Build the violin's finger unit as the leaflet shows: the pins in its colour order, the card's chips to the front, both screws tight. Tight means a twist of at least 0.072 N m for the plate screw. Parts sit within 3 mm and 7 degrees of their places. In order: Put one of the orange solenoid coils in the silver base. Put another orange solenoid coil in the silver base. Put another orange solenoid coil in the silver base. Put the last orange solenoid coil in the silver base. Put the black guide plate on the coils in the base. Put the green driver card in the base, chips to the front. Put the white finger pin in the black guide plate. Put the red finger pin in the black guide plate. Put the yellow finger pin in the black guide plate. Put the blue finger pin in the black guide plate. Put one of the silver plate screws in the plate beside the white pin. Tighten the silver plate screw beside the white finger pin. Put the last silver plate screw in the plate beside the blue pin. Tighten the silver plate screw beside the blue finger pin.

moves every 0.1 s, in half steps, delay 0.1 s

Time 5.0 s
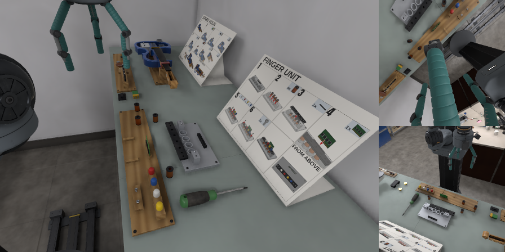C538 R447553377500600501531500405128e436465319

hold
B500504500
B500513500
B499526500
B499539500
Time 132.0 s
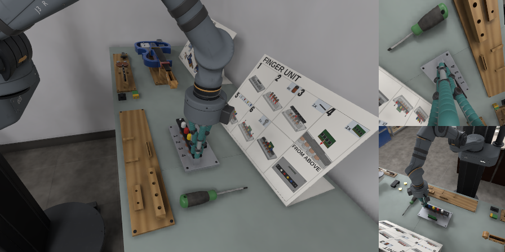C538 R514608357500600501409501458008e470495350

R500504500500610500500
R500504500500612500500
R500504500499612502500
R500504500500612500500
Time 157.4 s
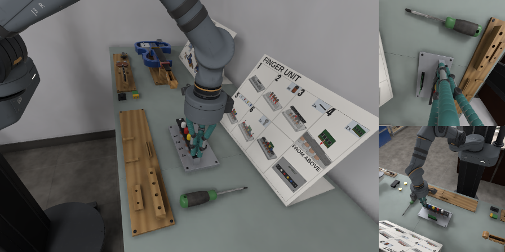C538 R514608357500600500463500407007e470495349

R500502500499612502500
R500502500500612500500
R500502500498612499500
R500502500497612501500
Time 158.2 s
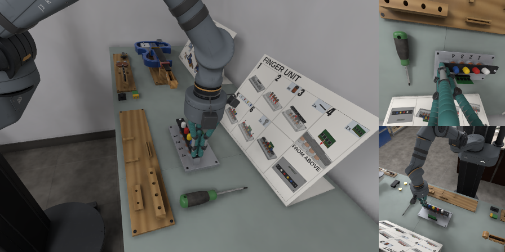C538 R514608357500600501412500548007e471494351

R500502500499612502500
R500502500500606500500
R500502500500566500500
hold
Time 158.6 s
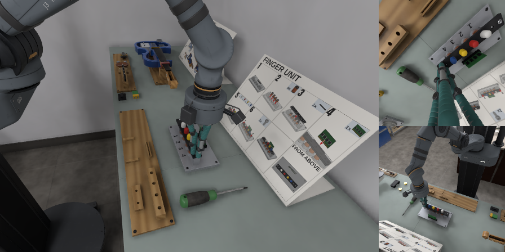C538 R514608357501600500476500597007e471493353

R500502500499504502500
hold
R500502500500500500500
hold
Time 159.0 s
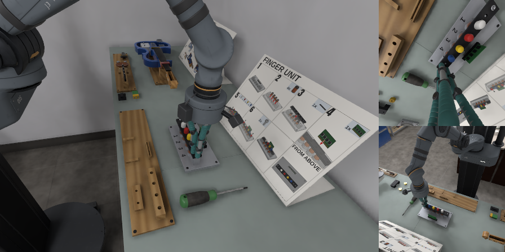C538 R514608357500600500486500599007e471493353

R500502500500500500511
hold
hold
hold
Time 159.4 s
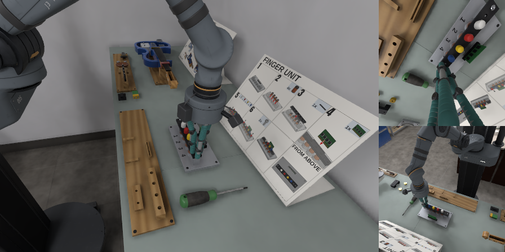C538 R514608357500600500487500599015e471493353

hold
hold
R502500501500450500500
R502500501500402500500
R501500498502384501500
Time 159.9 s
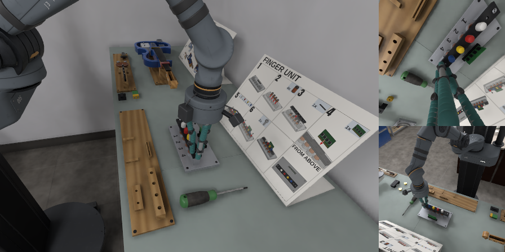C538 R514608357500600500473500596018e471493353

R498500499502392501500
R497500501501432498500
R499500502501476498500
hold
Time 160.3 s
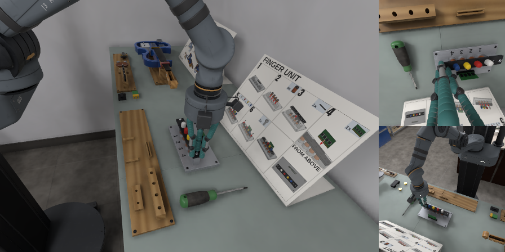C538 R514608357500600500416500554019e471493352

hold
R501500498500502500481
hold
hold
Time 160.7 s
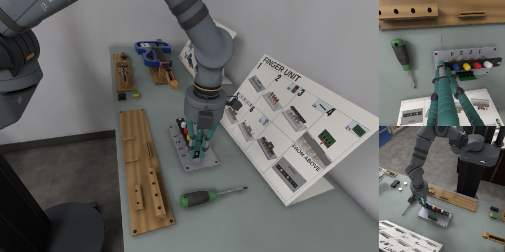C538 R514608357500600500415500553017e471493352

hold
hold
hold
R500500500500508500500
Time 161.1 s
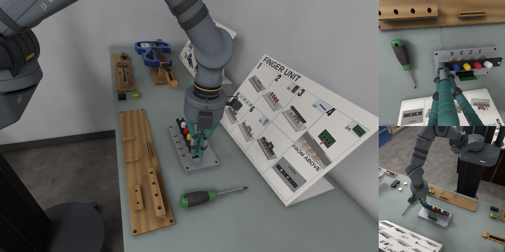C538 R514608357500600500415500553008e471493352

R500500500500548500500e499504497
R500502500499590502500
R500502500499612502500
R500502500498608499500
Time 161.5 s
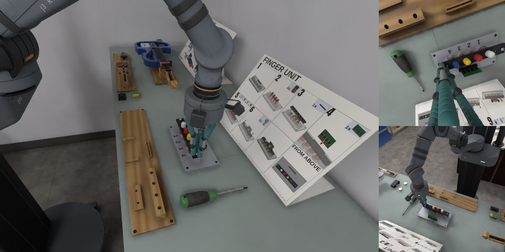C538 R514608357500600500439500579008e471494352

R500502500498568499500
hold
hold
hold
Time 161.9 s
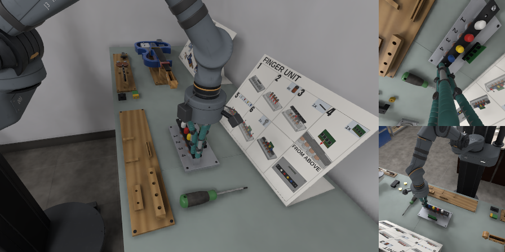C538 R514608357501600500486500599007e471493353

R500502500500500500511
hold
hold
R500502500
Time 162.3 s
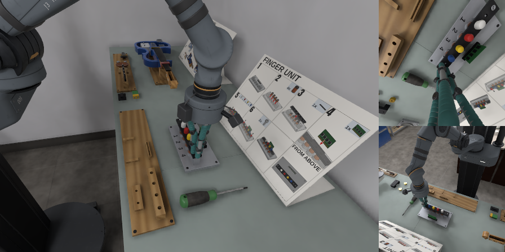C538 R514608357501600500486500599011e471493353

hold
hold
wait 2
R500492500
R499480497500496500540
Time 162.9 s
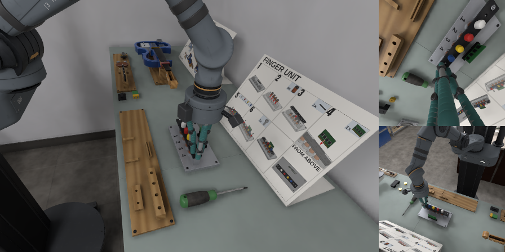C538 R515608357501600500486500599018e471493353

R499470493500482500540
R499470486500468500540
R499480477502448501540
R502492469502430501540
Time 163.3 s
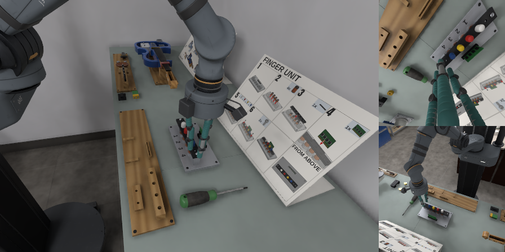C538 R514602355501600500474501596034e469490352

R502500464500418500534
R502502460500412500500
R500500459500410500500
R500500459502408501500
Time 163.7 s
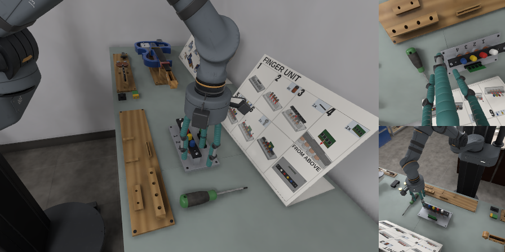C538 R515602348500600500424500565069e468490346

R500500459502408501500
R500500459501408498500
R500500459501408498500
R499502461500410500500
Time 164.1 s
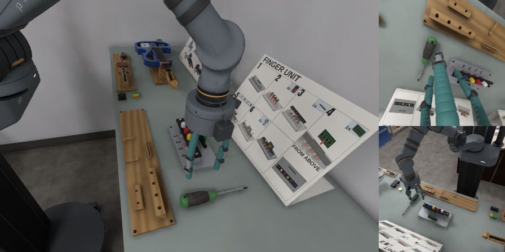C538 R515602339500600500400500501076e467491339

R499510461500414500500
R502520464500424500500e502520469
R501528473500442500500
R499532481500458500500
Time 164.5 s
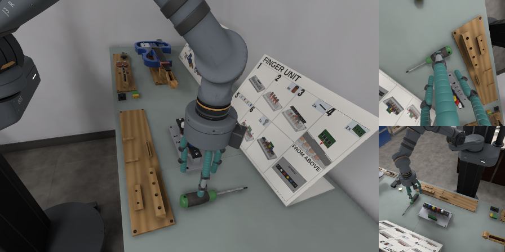C538 R515604330500600500419500441076e467494333

R499528493500476500500
R501518498
hold
hold
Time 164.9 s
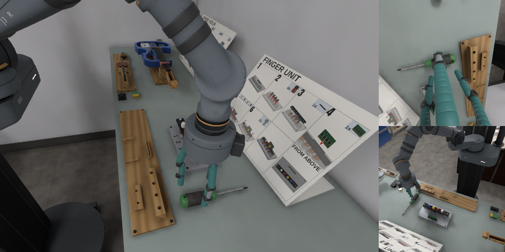C538 R515610328500600500433500426076e469498331

hold
hold
hold
R499500497
R497504496
